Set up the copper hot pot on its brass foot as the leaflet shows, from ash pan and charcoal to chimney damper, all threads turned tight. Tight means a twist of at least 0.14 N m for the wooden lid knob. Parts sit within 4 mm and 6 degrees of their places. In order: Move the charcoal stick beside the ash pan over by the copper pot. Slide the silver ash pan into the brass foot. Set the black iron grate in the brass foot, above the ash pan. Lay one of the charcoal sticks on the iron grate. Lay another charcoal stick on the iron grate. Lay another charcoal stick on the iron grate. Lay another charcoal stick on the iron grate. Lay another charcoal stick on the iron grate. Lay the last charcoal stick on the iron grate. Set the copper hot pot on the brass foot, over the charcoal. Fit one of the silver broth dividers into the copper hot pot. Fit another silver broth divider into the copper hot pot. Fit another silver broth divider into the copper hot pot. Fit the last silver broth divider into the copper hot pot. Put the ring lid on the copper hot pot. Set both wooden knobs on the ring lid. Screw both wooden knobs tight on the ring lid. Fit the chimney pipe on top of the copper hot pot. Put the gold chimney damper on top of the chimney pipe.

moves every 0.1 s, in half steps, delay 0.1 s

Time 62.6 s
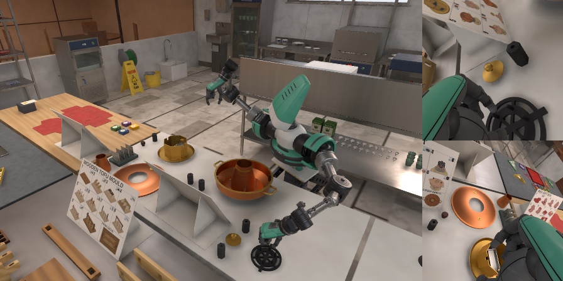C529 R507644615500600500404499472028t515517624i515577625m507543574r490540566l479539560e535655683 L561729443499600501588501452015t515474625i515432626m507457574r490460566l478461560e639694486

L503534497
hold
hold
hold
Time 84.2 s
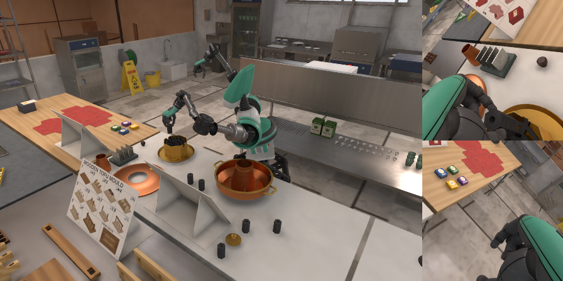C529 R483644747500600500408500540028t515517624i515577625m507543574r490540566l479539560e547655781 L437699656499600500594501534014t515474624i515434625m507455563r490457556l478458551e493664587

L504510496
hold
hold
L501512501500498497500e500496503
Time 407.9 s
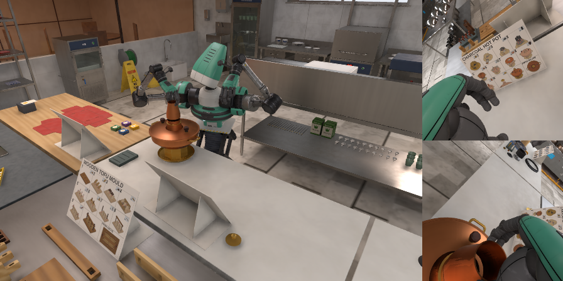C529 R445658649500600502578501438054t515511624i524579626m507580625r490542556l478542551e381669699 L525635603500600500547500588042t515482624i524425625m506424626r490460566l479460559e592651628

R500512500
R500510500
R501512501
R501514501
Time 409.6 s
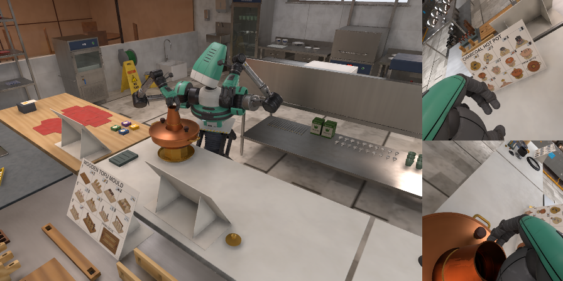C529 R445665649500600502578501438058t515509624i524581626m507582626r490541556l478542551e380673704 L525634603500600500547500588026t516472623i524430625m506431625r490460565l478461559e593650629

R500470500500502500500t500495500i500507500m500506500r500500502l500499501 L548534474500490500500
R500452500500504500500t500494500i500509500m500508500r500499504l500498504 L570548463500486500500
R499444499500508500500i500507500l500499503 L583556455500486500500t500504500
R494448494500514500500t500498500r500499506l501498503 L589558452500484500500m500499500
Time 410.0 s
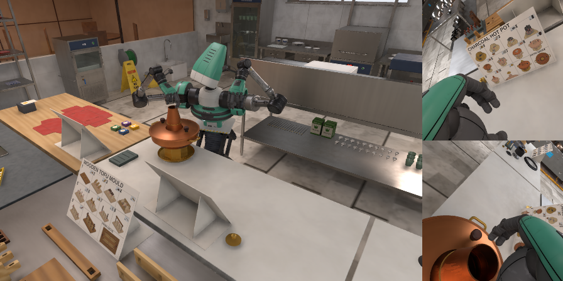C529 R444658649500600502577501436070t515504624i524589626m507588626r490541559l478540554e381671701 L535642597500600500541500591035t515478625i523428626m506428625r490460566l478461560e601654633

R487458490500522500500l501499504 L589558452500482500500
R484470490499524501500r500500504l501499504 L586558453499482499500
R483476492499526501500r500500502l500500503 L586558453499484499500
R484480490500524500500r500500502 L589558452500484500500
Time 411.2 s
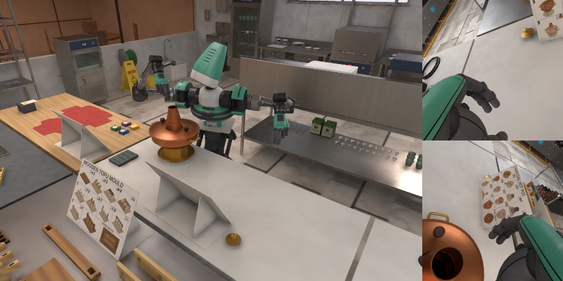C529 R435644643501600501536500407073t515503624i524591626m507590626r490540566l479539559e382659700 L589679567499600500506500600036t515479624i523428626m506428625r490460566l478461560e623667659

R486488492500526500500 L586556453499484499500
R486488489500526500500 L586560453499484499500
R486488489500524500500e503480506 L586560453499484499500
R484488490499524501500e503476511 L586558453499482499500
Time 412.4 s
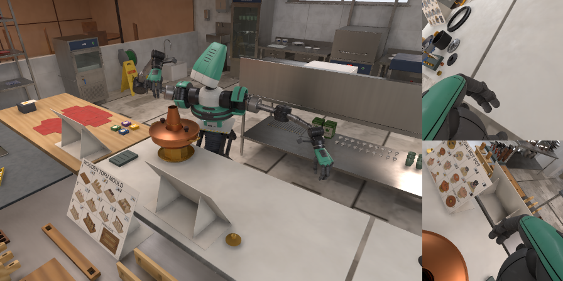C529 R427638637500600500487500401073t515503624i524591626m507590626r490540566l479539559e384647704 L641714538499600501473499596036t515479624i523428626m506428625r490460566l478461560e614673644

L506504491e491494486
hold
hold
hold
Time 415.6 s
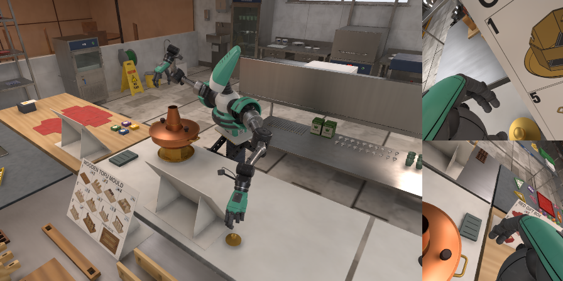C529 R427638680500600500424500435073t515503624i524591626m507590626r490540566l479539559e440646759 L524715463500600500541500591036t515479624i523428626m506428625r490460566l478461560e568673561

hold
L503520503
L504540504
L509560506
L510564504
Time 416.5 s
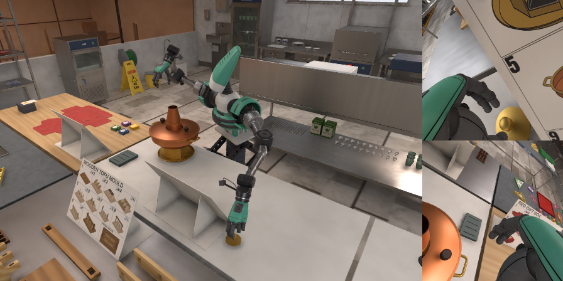C529 R427637680500600500424500435073t515503624i524591626m507590626r490540566l479539559e440646759 L526731464500600500540500592036t515479624i523428626m506428625r490460566l478461560e571678562

hold
hold
L500512500
L499524501
L499530501500502503500
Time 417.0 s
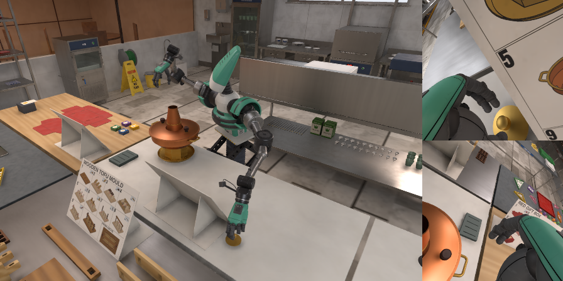C529 R427637680500600500424500435073t515503624i524591626m507590626r490540566l479539559e440646759 L526733464500600500540500592036t515479624i523428626m506428625r490460566l478461560e571678562

L500524503
L501514501
hold
hold
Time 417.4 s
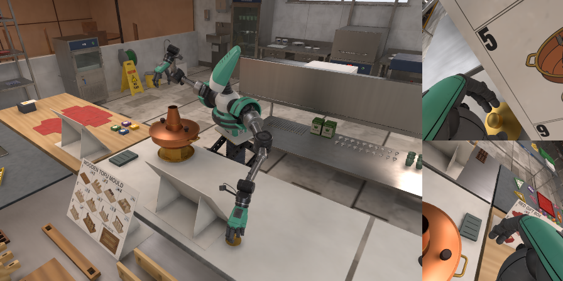C529 R427638680500600500424500435073t515503624i524591626m507590626r490540566l479539559e440646759 L526738464499600500541500591036t515479624i523428626m506428625r490460566l478461560e570680562

hold
Lt500495500i500506499m500505500
hold
Li500506500
Lt500496500i500504500m500505500
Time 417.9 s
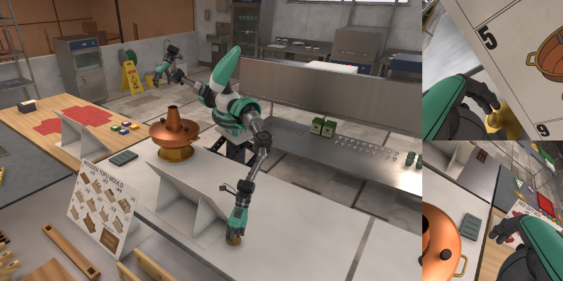C529 R427638680500600500424500435073t515503624i524591626m507590626r490540566l479539559e440646759 L526738464499600500541500591028t515475624i523433625m506432625r490460566l478461560e570680562

Li500504500m500505500
Lt500497500i500505500m500505500
Lt500496500i500504500m500505500
Lt500496500i500504500m500505500
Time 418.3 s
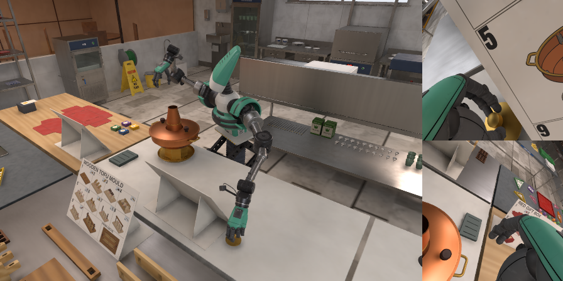C529 R427638680500600500424500435073t515503624i524591626m507590626r490540566l479539559e440646759 L526738464499600500541500591019t515472624i524438625m506437625r490460566l478461560e570680562

Lt500496500i500505500m500499500
Lt500501500i500505500
Lt500498500i500501500m500502499
Lt500492498i499502498m500506498r500500499l501500499
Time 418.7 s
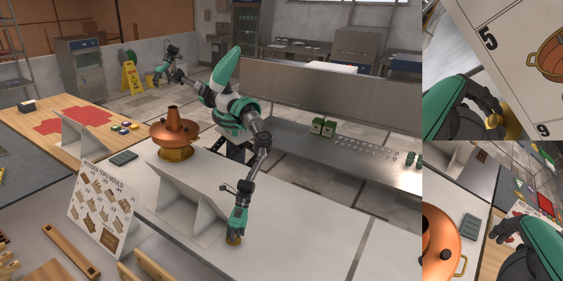C529 R427638680500600500424500435073t515503624i524591626m507590626r490540566l479539559e440646759 L526738464499600500541500591017t515471625i524442626m506437626r490460566l478461560e570680562

Lt501487497i499503498m500508498r500500497l501500497
Lt501490497m500505498
Lt501489497m500506498r500500497
L500498500r500500497l501500498
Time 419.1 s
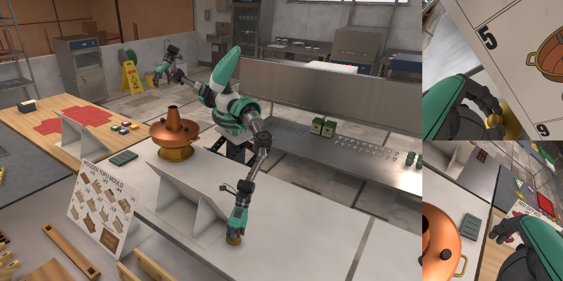C529 R427638680500600500424500435073t515503624i524591626m507590626r490540566l479539559e440646759 L526738464499600500541500591014t516469624i524442625m506438625r490460563l479460557e570680562

L500484500l501500498
L500460500i499504499r500500497l500500498
L503432503m499507497r500500497l500500498
L506410506t500489497l500500498
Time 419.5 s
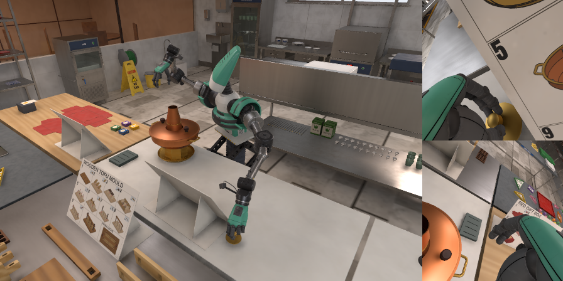C529 R427638680500600500424500435073t515503624i524591626m507590626r490540566l479539559e440646759 L526731464499600500541500591014t516469624i523442625m507438626r490460560l479460554e572678562

L513400510t500487496m499508497r500499498l500499498
L521400515t501486496i499505498r500499498l500499498
L536406521
L550414529r500499499l500499499
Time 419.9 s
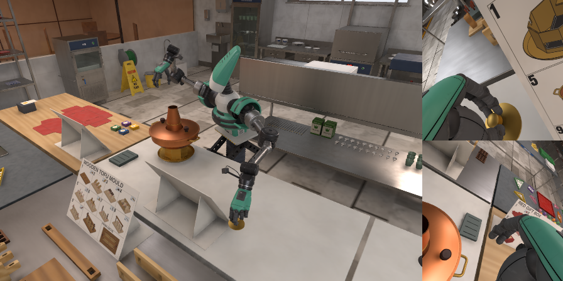C529 R427638680500600500424500435073t515503624i524591626m507590626r490540566l479539559e440646759 L529713466499600500541501591014t515469624i523442625m506438626r490459557l479459552e577674563

L563430536l500499499
L573448543
L570468543t500487496r499499499
L560484536
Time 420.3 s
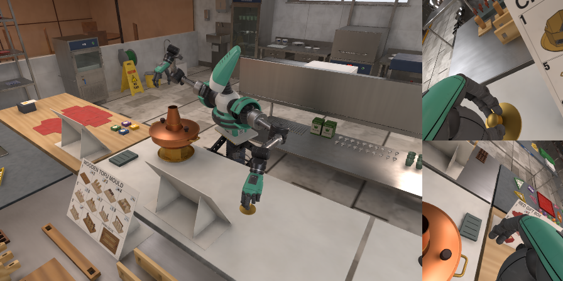C529 R427638680500600500424500435073t515503624i524591626m507590626r490540566l479539559e440646759 L543700474499600499541501591013t515469624i523442625m506438626r490459557l478458551e590669568

L538494524503500500500e536498521
L517498511
L503498503
hold
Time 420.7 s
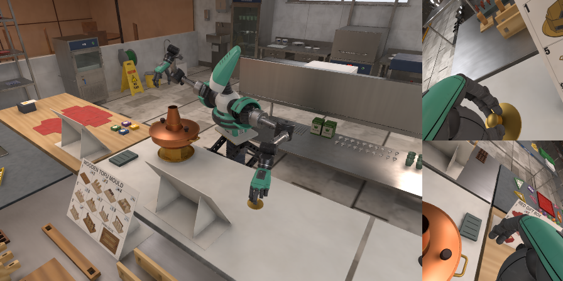C529 R427638680500600500424500435073t515503624i524591626m507590626r490540566l479539559e440646759 L549699478499600500541500591013t515468624i523442625m506438626r490458556l478458551e599667573

hold
Lm500509496r500499500 B499498497
B496491489
B492480478
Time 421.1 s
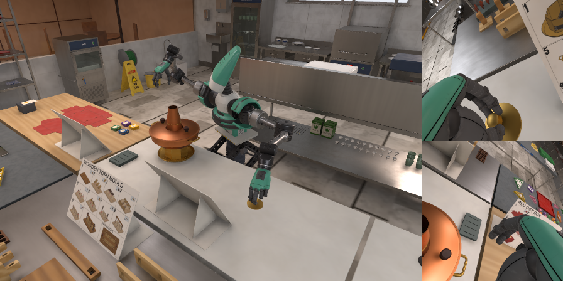C529 R427637681500600500424500435073t515503624i524591626m507590626r490540566l479539559e440646759 L548699478499600501542500591013t515469624i523442625m506438626r490458556l478458551e598667573

B487470467
B483462458
B480457451
B478453447
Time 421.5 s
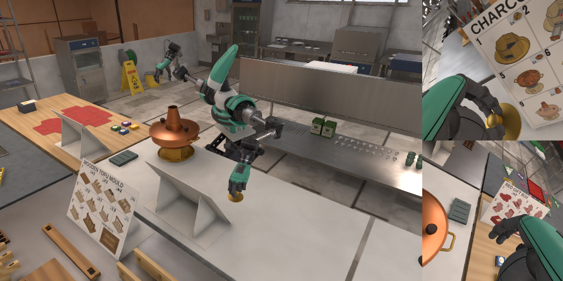C529 R425638707500600500418500443073t515503624i524591626m507590626r490540566l479539559e445646780 L525699493499600501551500586013t515469624i523442625m506439626r490457556l478458551e587667581

B477452445
B478453447
L501498501 B480458452
B483464459
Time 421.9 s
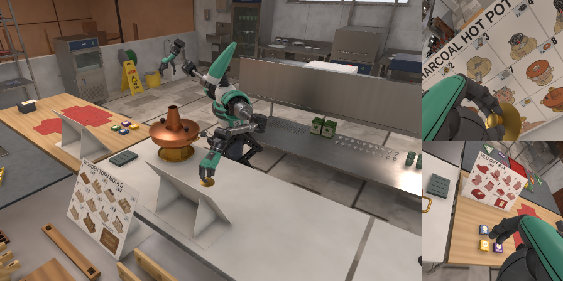C529 R428638750500600500409500458073t515503624i524591626m507590626r490540566l479539559e462646822 L491699523499600500564500577013t515469624i523442625m506439626r490457556l478458551e565667600

B487472468
B492482479
B497492491
hold
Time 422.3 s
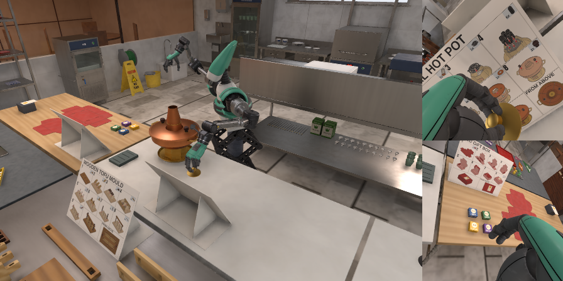C529 R432638767500600499407499464073t515503624i524591626m507590626r490540566l479539559e470646835 L480698536499600500569500572013t515469624i523442625m506439626r490457556l478458551e558667607

hold
hold
hold
hold
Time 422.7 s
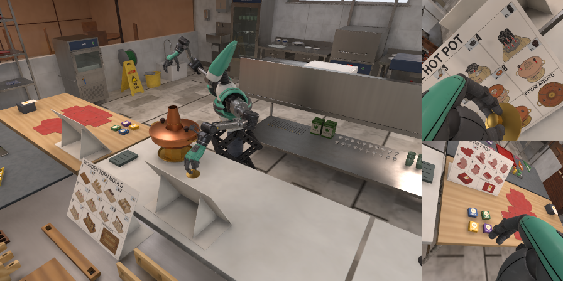C529 R432638766500600500407500464073t515503624i524591626m507590626r490540566l479539559e470646836 L480700535499600501569500572013t515469624i523442625m506439626r490457556l478458551e558667608

hold
hold
hold
Li500504499
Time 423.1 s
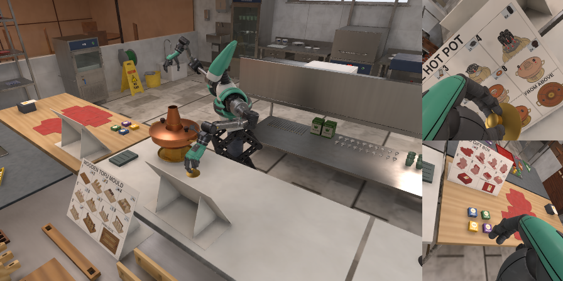C529 R432638766500600500407500464073t515503624i524591626m507590626r490540566l479539559e470646836 L480699535499600501569500572013t515469624i523442625m506439626r490457556l478458551e558667608

hold
L496490516500504500500
L488478538500510500500
L479462564500518500500
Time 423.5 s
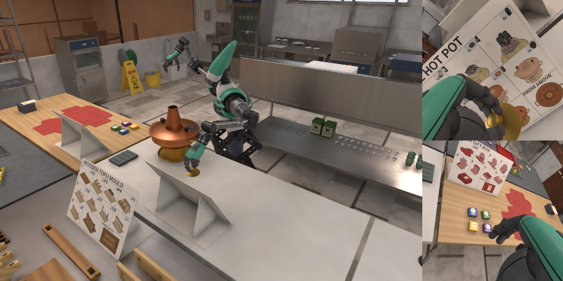C529 R432638766500600500407500464073t515503624i524591626m507590626r490540566l479539559e470646836 L479698537499600501570500571013t515469624i524442625m506438626r490457556l478458551e558667608

L472452582500524500500
L471448592501526501500
L470446594501528501500
L470446594501528501500
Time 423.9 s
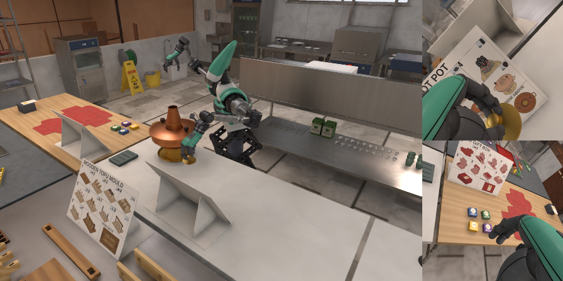C529 R432638766500600500407500464073t515503624i524591626m507590626r490540566l479539559e470646836 L474689554499600500581501559013t515469624i524442625m506438626r490457556l478458551e562666609

L470448594501528499500
L470448594501528499500
L468446595501528501500
L468446595501526501500
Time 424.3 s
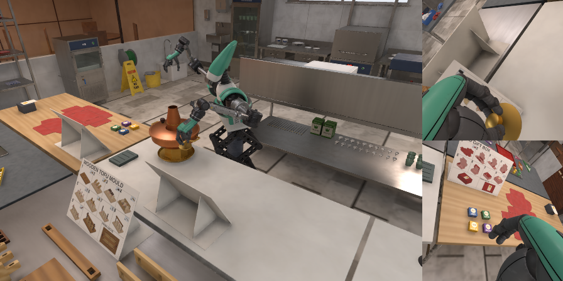C529 R432638766500600500407500464073t515503624i524591626m507590626r490540566l479539559e470646836 L468679573499600500591501542013t515469624i524442625m506438626r490457556l478458551e562666609

L468446595503526500500m500510495
L470448594503528500500
L470448594501528501500
L470448594500528500500
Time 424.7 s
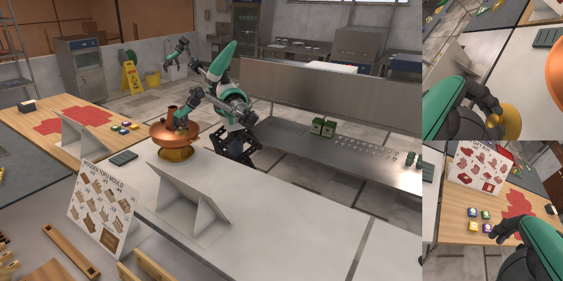C529 R432638766500600500407500464073t515503624i524591626m507590626r490540566l479539559e470646836 L462668592499600501597501523013t515469624i524442625m506439625r490457556l478458551e556666607

L470446594501526499500
L470446594501526499500
L470448594501526501500e429492498
L470450594501528501500e429486501
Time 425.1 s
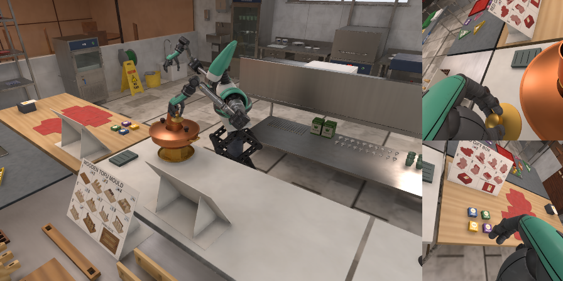C529 R432638766500600500407500464073t515503624i524591626m507590626r490540566l479539559e470646836 L455656614499600501600501502013t515469624i524442625m506439625r490457556l478458551e540666606

L470448594501528501500e427480506
L470452594500526500500e422480511
L471454592500526500500e424480515
L471462592501526499500e429480518
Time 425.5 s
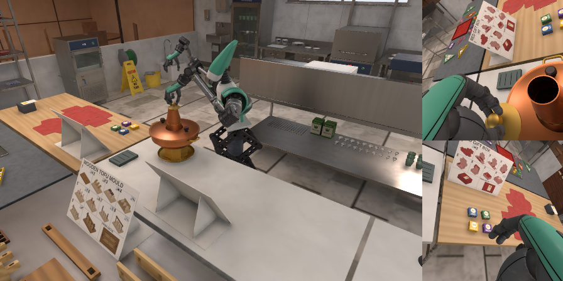C529 R432638766500600500407500464073t515503624i524591626m507590626r490540566l479539559e470646836 L449646633499600501599501483013t515469624i524442625m506439625r490457556l478458551e524662608

L471470589503526500500e435478520
L477492572501520501500
L488518547501514501500
L496526521
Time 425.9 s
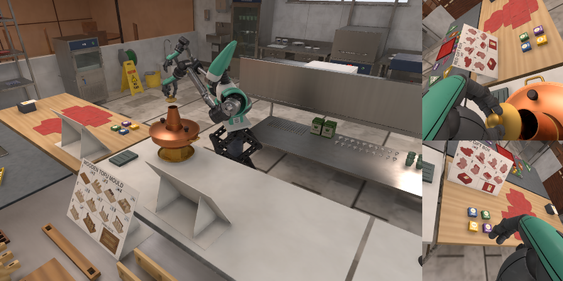C529 R432638766500600500407500464073t515503624i524591626m507590626r490540566l479539559e470646836 L444644647499600501595501470013t515469624i524442625m506439625r490457556l478458551e516659611

L500514506500502500500
hold
L500498500
hold
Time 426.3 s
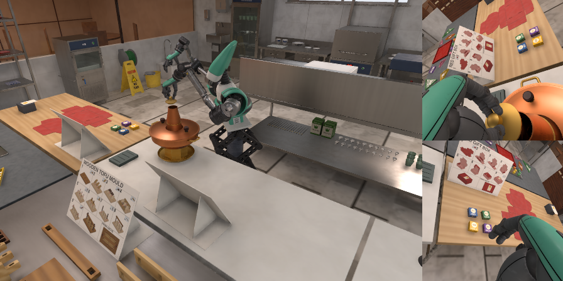C529 R432637766500600500407500464073t515503624i524591626m507590626r490540566l479539559e470646836 L444647648499600501595501468013t515469624i524442625m506439625r490457556l478458551e516661611

L506500506499500501500
L513502513499500504500
L513502515499500504500
hold
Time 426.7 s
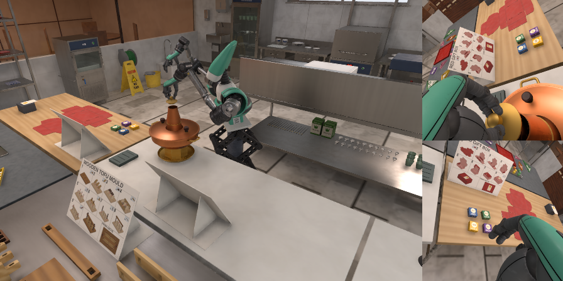C529 R432638766500600500407500464073t515503624i524591626m507590626r490540566l479539559e470646836 L445647650497600501595503468013t515469624i524442625m506439625r490457556l478458551e517661610

hold
Lt502486496i499503499
hold
L501504499
